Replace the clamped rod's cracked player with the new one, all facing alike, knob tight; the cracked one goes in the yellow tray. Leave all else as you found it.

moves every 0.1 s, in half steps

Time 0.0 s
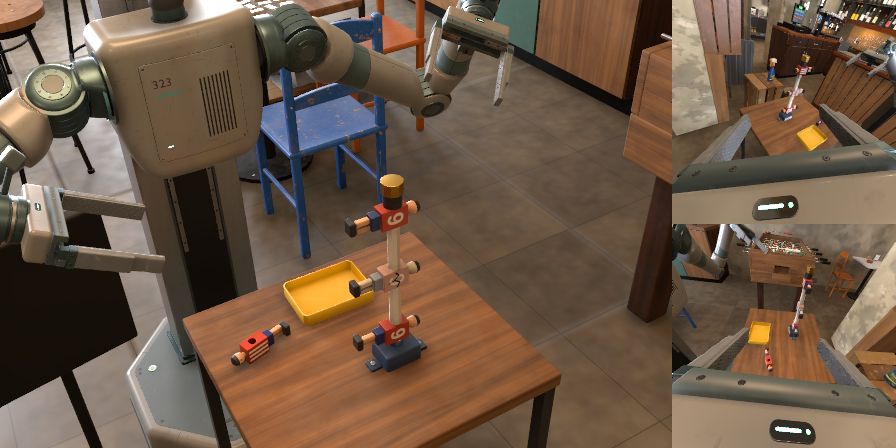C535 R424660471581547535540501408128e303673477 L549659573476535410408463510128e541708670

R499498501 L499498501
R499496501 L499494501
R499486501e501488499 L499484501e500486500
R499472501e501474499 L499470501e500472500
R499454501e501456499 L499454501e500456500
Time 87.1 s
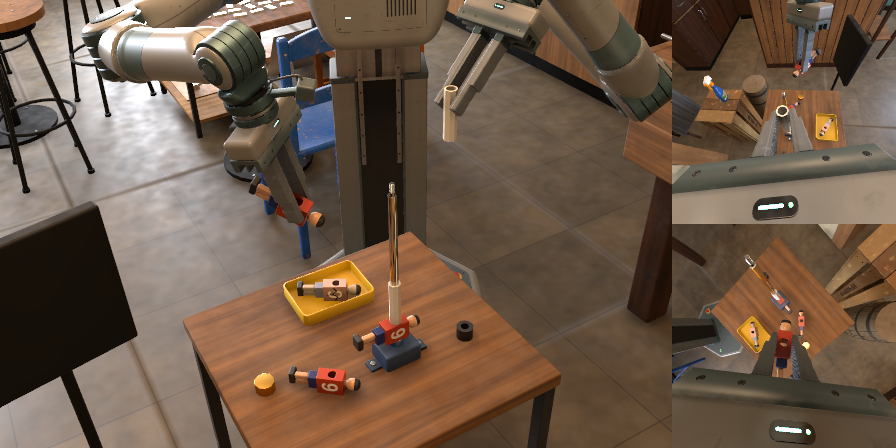C535 R478660484526596507467516407024e406614543 L533633507443567453436500577019e623653557

R555418508496430467500
R562424509495430466500
R573436512493432465500
R588448515490434465500
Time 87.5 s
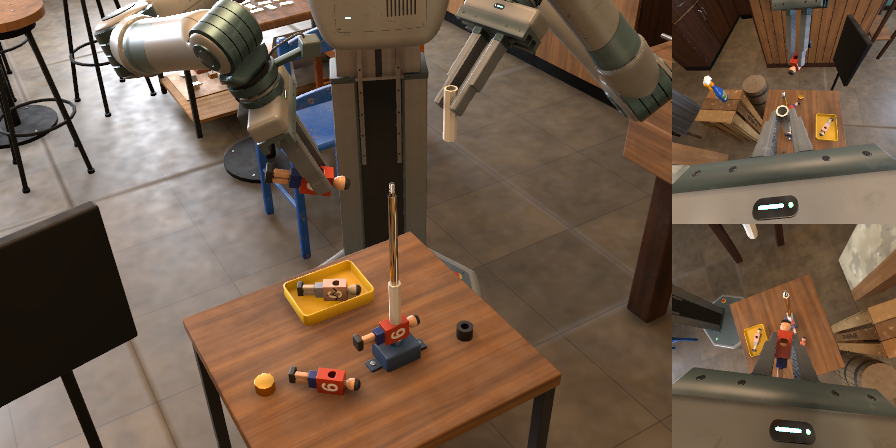C535 R488648485539590517508515402024e413612540 L533633507443567453436500577019e623653557

R603466520489438463500
R617486525489444466500
R616500527489454469500
R602508527490464476500
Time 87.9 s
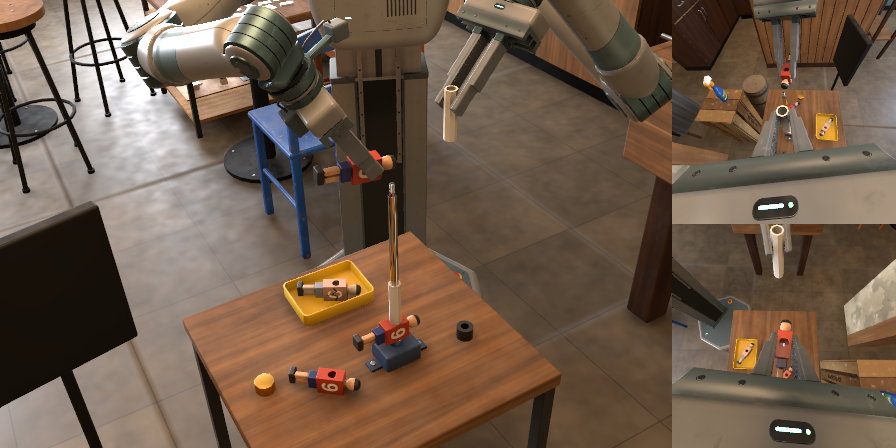C535 R507646488549584526540505408024e424615536 L533633507443567453436500577019e623653557

R572506519493476482500
hold
R515500507
hold
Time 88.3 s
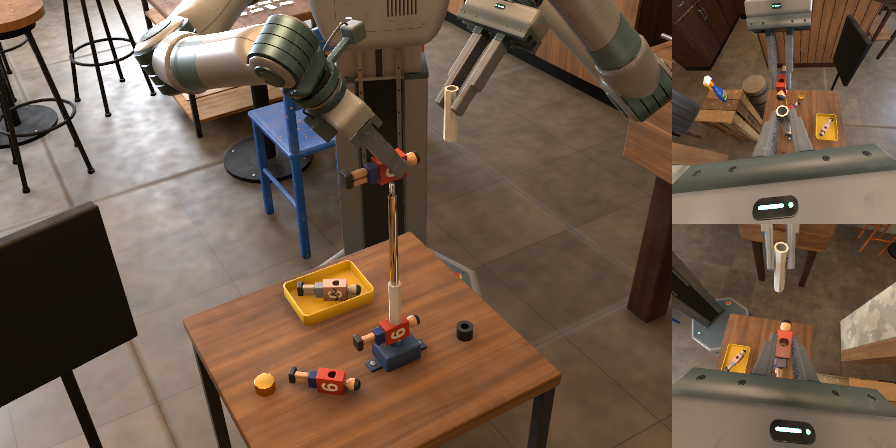C535 R513647490552581528547500412024e428618535 L533633507443567453436500577019e623653557

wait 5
R497498503
hold
hold
R499512504
R499528504
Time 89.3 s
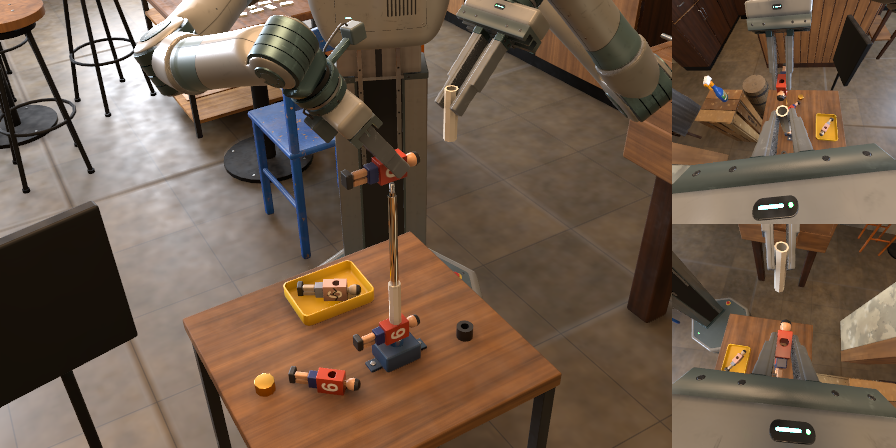C535 R513648490552581528547501412024e428618535 L533633507443567453436500577019e623653557

R499540504
R497544503
R499546501
R499552501
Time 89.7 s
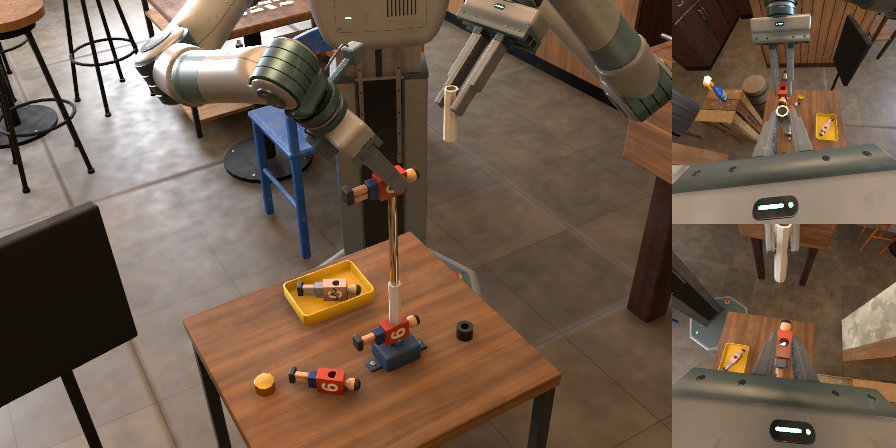C535 R513655490552581528547501412024e427622536 L533633507443567453436500577019e623653557

R500570503
R499590504
R499604504
R499610504
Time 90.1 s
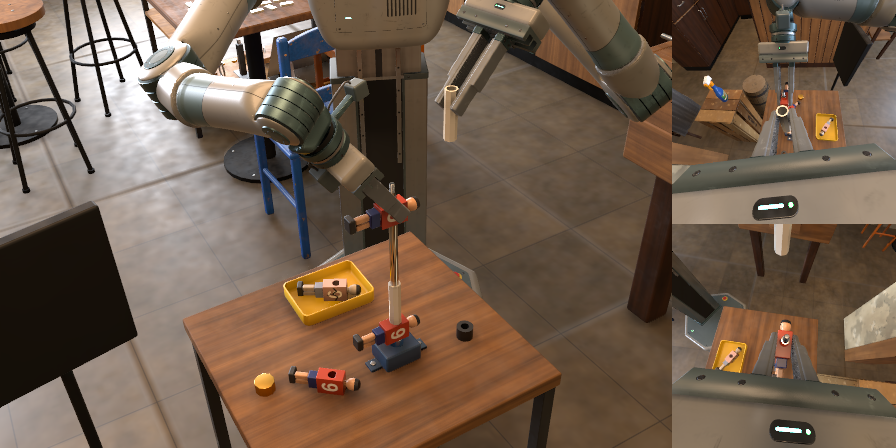C535 R513669490552581528547501412024e427629537 L533633507443567453436500577019e623653557

R499612504
R499612504
R499610504
R499604504
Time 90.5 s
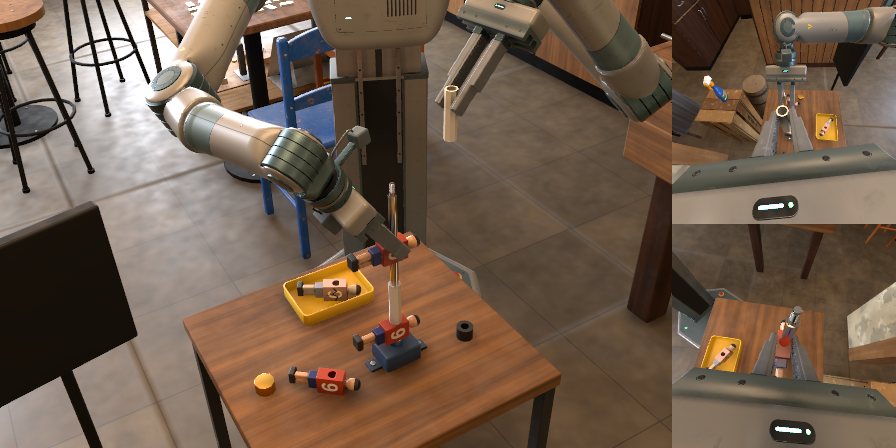C535 R513688490552581528547500412024e427639539 L533633507443567453436500577019e623653557

R499586504
R499566504
R499538504
R499518504
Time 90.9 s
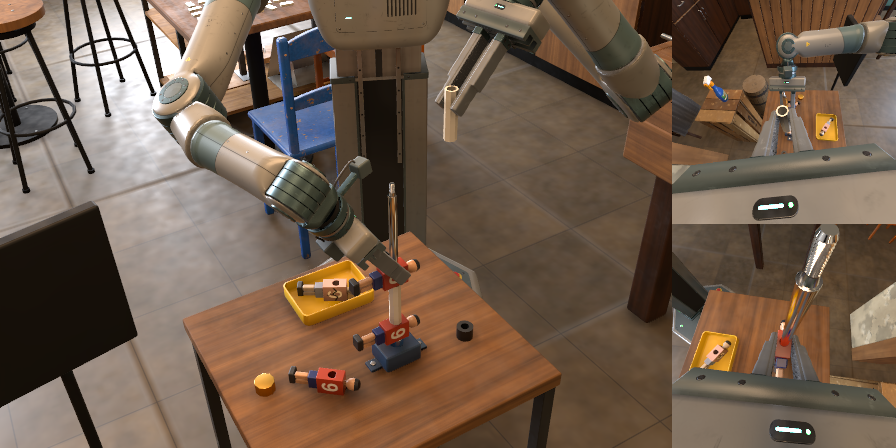C535 R513698490552581528547500412024e429645541 L533633507443567453436500577019e623653557

hold
hold
R499498504499500501528
hold
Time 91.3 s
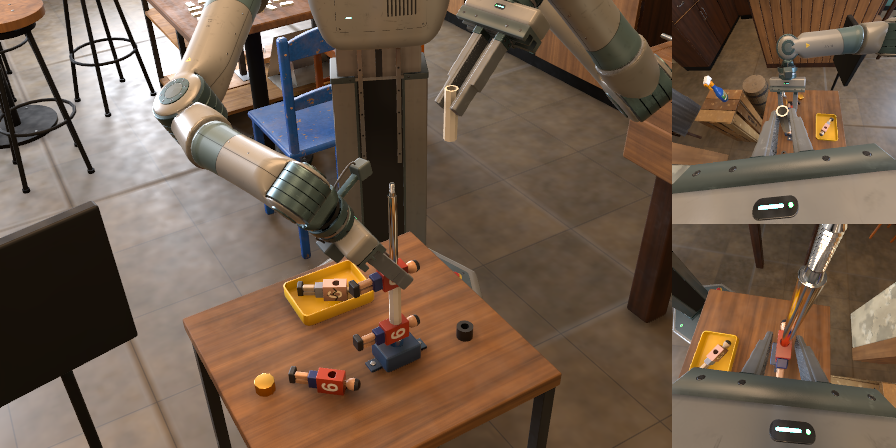C535 R513699490551581528547501412052e429645541 L533633507443567453436500577019e623653557

R500496503499500499500
hold
R496496499
R475492488
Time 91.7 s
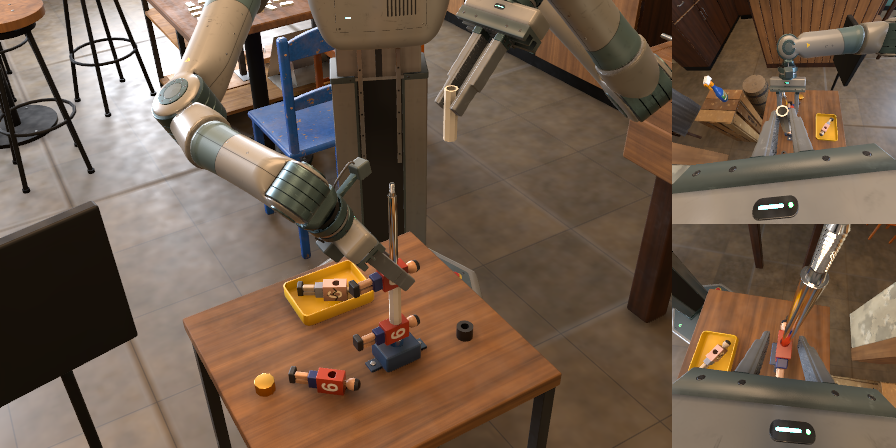C535 R513699490552581527547500412052e428645541 L533633507443567453436500577019e623653557

R449486474 L499498501
R417478458 L490498496
R393476448 L483500488
R383484444500506500500 L472502480
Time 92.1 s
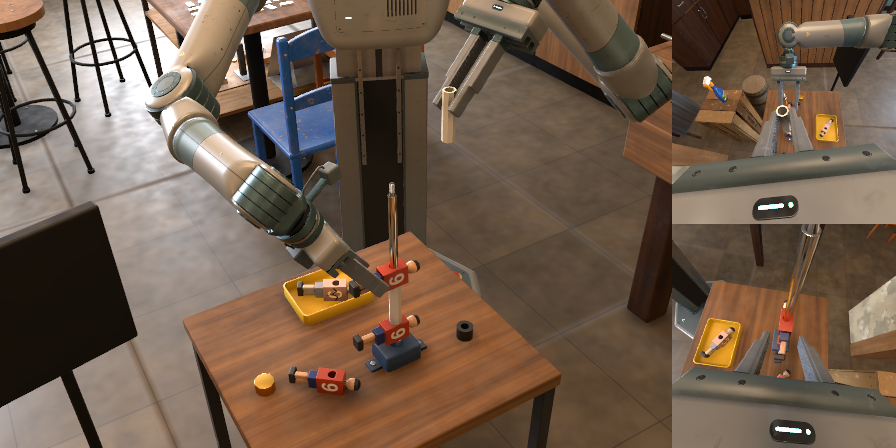C535 R500696483552581527547500412052e426642541 L532634505443567453436500577019e622653556

R386498446500512497500 L464504474
R406528458501526496500 L457504467
R423552469501538493500 L451504464
R442574481500546492500 L447504460
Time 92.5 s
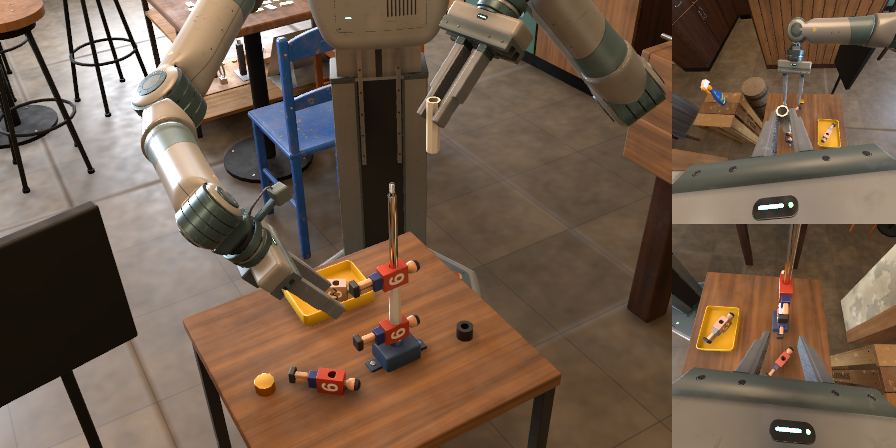C535 R485701476558579520533500406052e420642542 L525635500443567453436500577019e617652553

R452586488500550492500 L445504458
R463588494499550490500 L447506457
R468590495500550489500 L448504458
R472590497500550489500 L454506461
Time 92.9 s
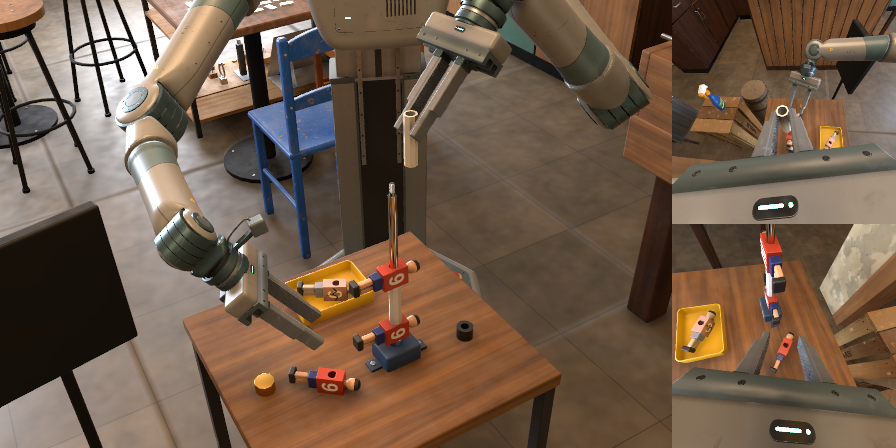C535 R479715474565576503506499400052e409653552 L516636493443568453436500577019e609651549

R472586497502550490500 L459504467
R476576498500544492500 L466502474
R480560500501536493500 L473500481
R487538501500524494500 L486498489
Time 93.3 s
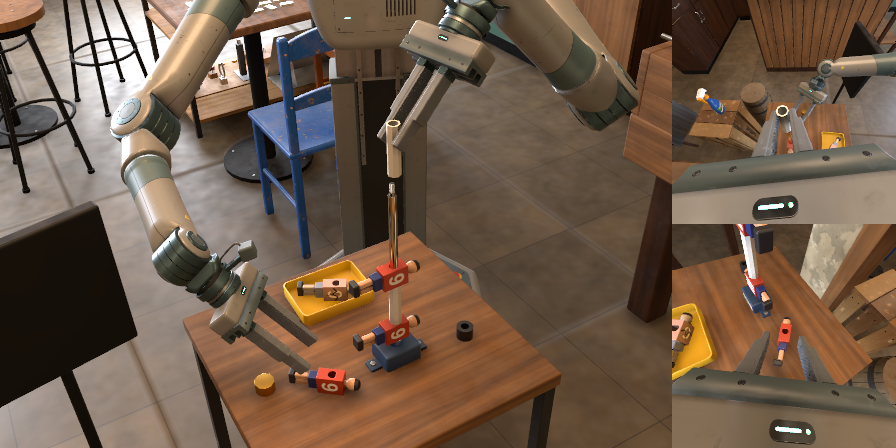C535 R475728474568572488482500402052e402662561 L511636488443567453436500577019e603651547

L494500494
hold
hold
L501498504
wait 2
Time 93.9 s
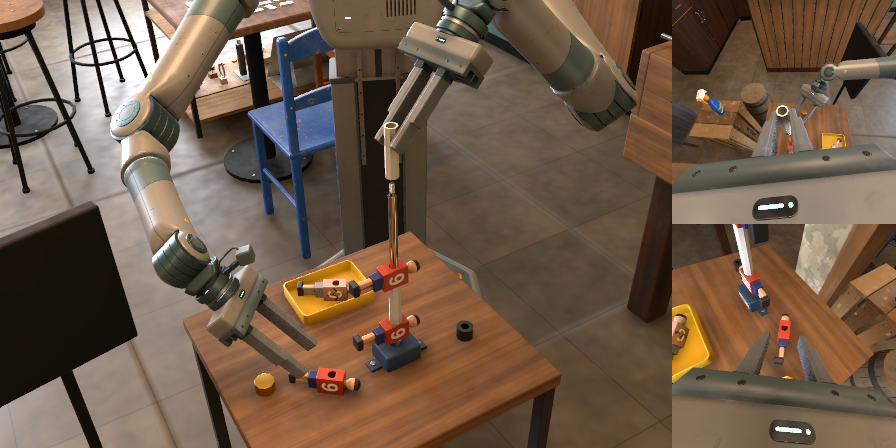C535 R474729473568572485479500402052e401664563 L510637487443567453436500577019e603651547

hold
R504496501
hold
hold
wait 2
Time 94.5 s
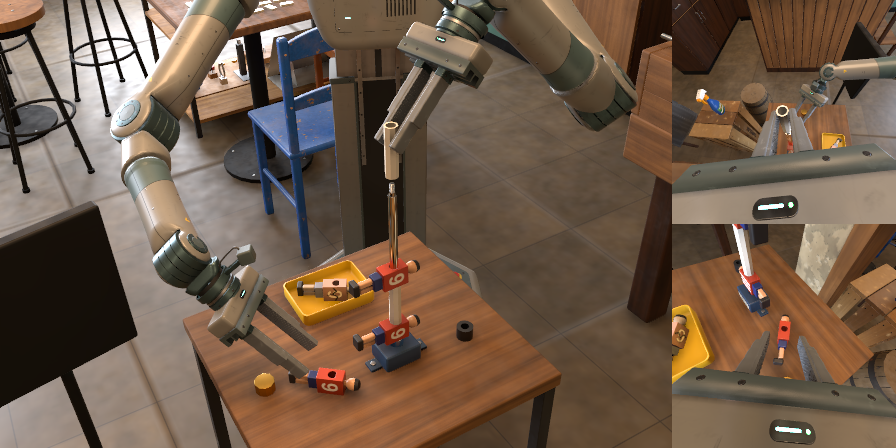C535 R475729473568572485479500402052e401664563 L510637487443567453436500577019e603651547

R511508500 L503514503e496516507
R523520497 L503528503
R537534495 L503540503
R545542492 L504542501
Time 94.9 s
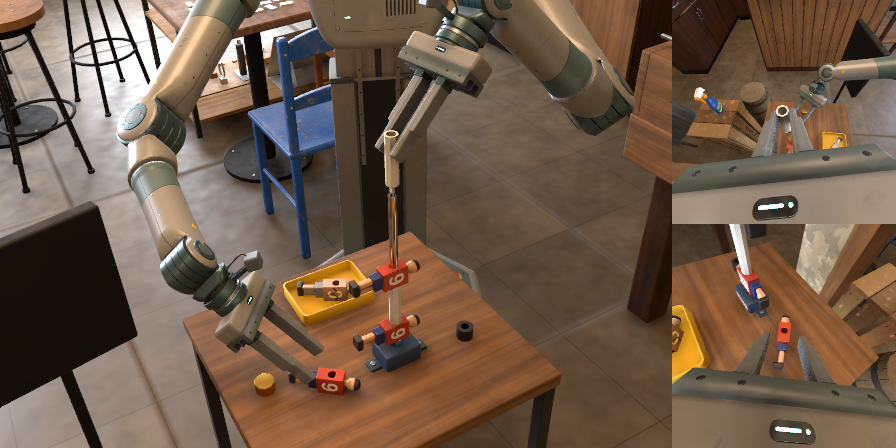C535 R478733473568572486479500402052e404665562 L510641487443567453436500577019e602654548

R547542493 L504546501
R541538493499498501500 L503554503
R533532496 L500572503
R525524497 L501592501
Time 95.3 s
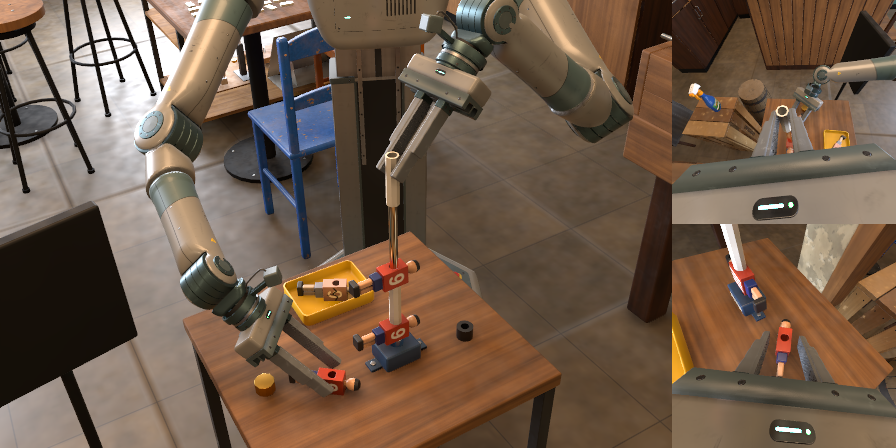C535 R484739471568572486480500402052e412668559 L510651487443567453436500577019e604659551

R517514500 L501604501
R510506502 L503610503
L503610503
L501606501
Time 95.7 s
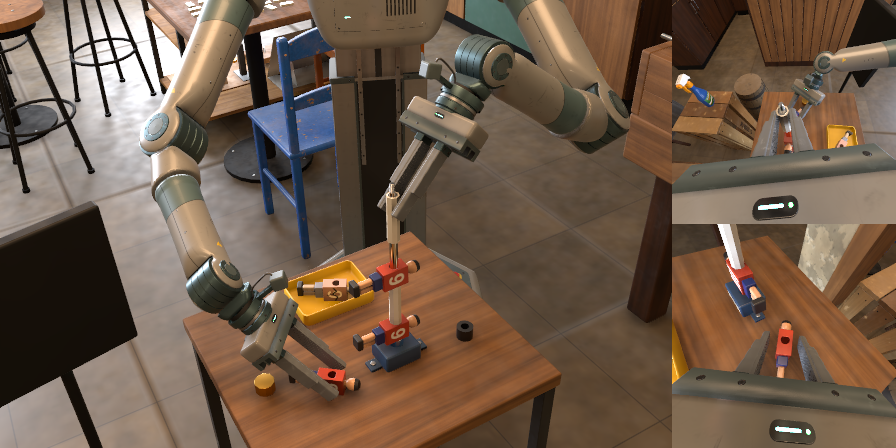C535 R486741471568572486480500402052e414668559 L510669487443567453436500577019e606669559

L501588501
L501566501
L501538501e496524518
hold
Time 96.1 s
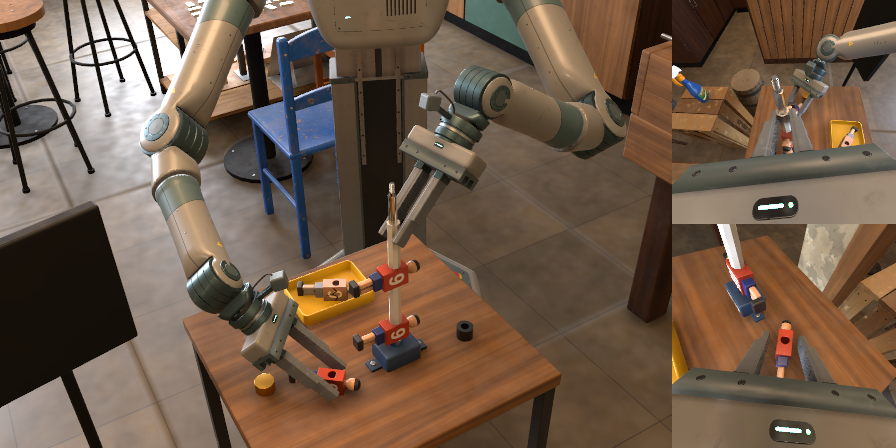C535 R486741471568572486480500402052e414668559 L510679487443567453436500577019e607676564

hold
hold
R501498501500500500460 L503498503500500500535
R501498501500500500460
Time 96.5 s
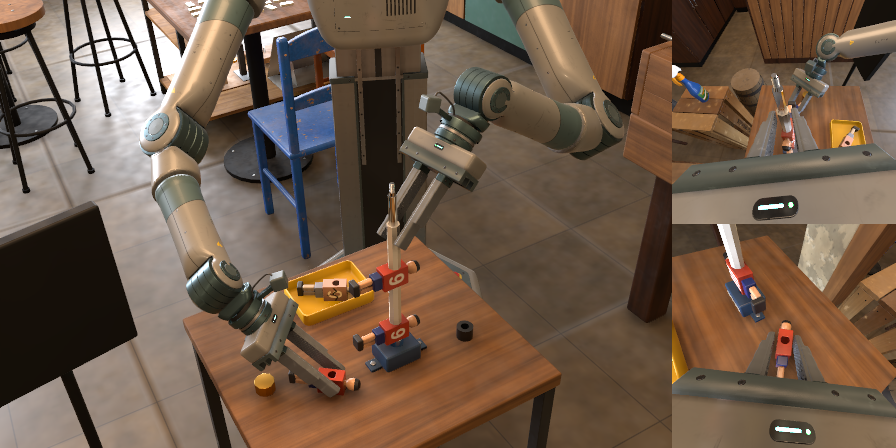C535 R486741471568572486480500402024e414668559 L510680487443567453436500577043e607677565

R501496501500500500465
L500498503
R500492503 L503496506
R500472503 L518492519
R500446503 L542484537
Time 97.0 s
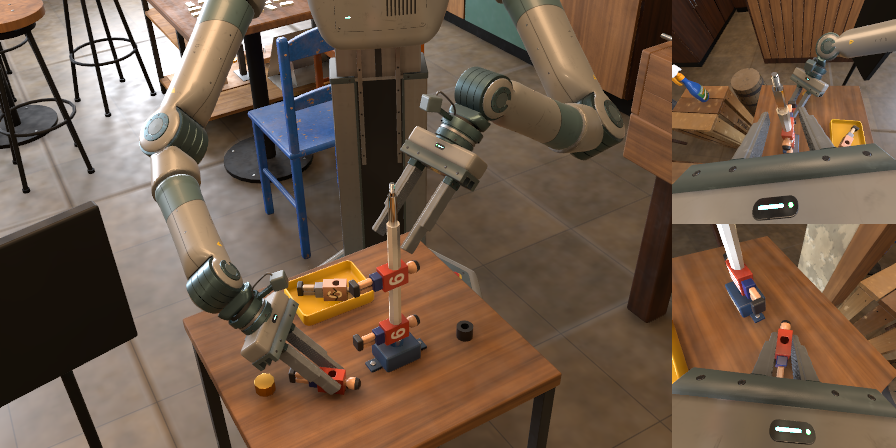C535 R486740471568572486480500402024e414668559 L511680488443567453436500577054e607677565

R500412503500494500500 L569476559
R501386504500488500500 L587476575
R503370506500482500500 L595500572500502500500
R501362504500478500500 L595534563501506499500
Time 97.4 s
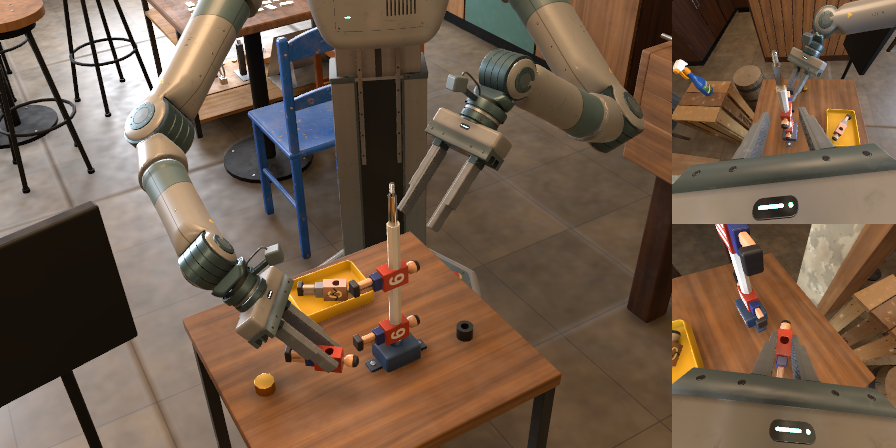C535 R486725471568572489484499401024e408661557 L523677498443567452436500577054e620677572

R500362506501476499500 L586574545501510499500
R499362504501474499500 L575602528501514499500
R500362506501474499500 L565620515501514499500
R500362506500474500500 L558628508501514499500
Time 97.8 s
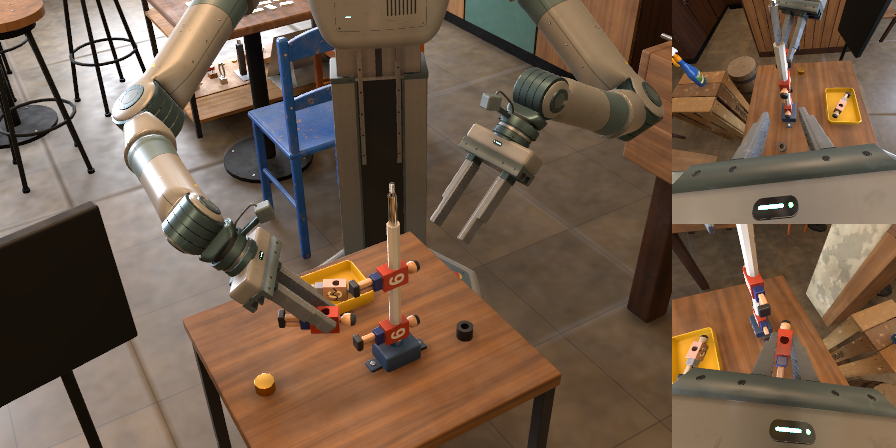C535 R486703471570572498498500400024e407651552 L536691503441568457441500581054e632680586

R501362507500474500500 L555630505501514499500
R499362507500474500500 L552632505501514499500
R499360507500474500500 L554630503500514497500
R500360508500474500500 L551626503500514497500
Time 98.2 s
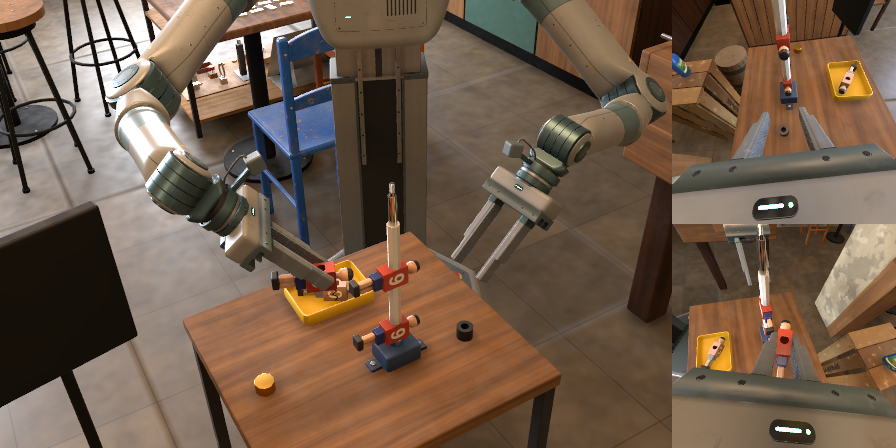C535 R486681472569572508512500401024e409639546 L545712503438569462448500585054e637682596

R504362510500474500500 L545612503500512497500
R511364514500472500500 L535590502500508500500
R522368520500472500500 L523556503500506500500
R538374530500470500500
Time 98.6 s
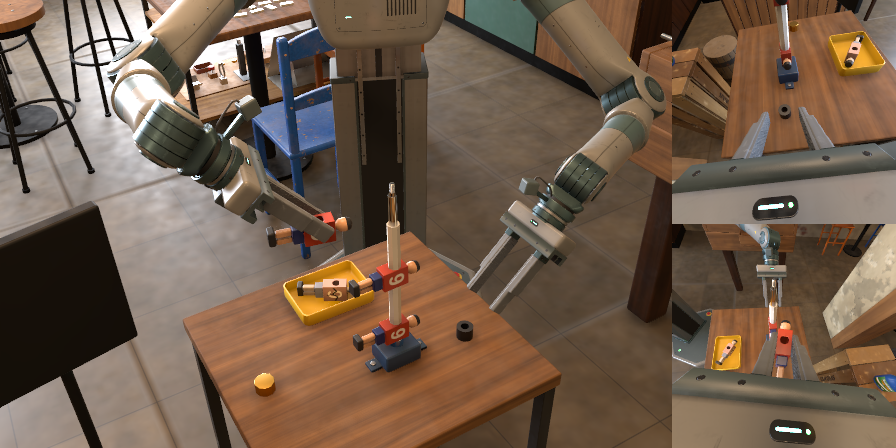C535 R487659473567572519527500404024e415626541 L551729503436569466453500588054e638684600

R562396543500472500500
R583424556500474500500
R598462563500478500500
R602488568500482500500
